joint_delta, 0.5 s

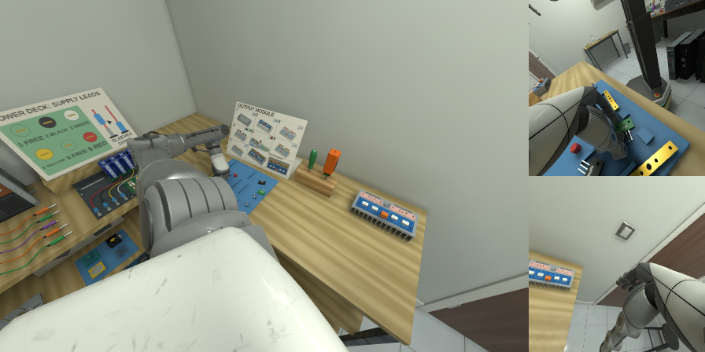R joints 94 49 -59 108 -109 96 -104, 560 -47 405, 0 0 -100, 100 0 0, 104, tips 9 -10 133, 25 112 135, 7 113 135, -11 113 131. L joints -28 70 15 71 111 -97 -113, 167 716 9, -15 -6 -99, -18 98 -3, 6, tips 17 -35 122, 19 -66 123, 7 -48 69, -11 -45 61. Torso joints 759. Base. Head 63 45. Camera 91 75 661, 32 63 -70, 89 -46 0

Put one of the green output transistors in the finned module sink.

R500501500501500500500500 L444520557547536503546494t501489496i502510496m500499499r500498499 B500500500
